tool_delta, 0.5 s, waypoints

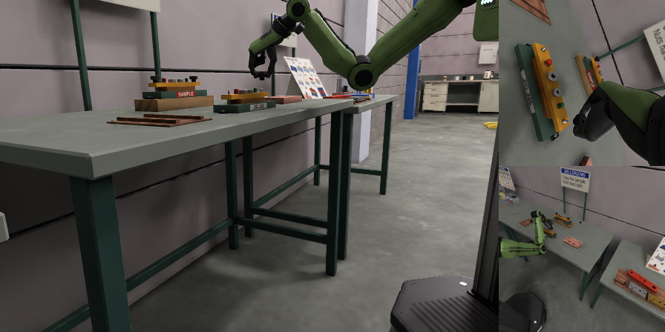R 41 -22 1135, 1 91 42, -100 1 1, 12, tips 15 28 124, 15 66 125, 7 45 63, -10 43 55. Base. Camera 944, -1 24 97, 100 2 0

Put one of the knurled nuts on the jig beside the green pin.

R506502511500500500488t502520494i503481494r500499501 B499500500
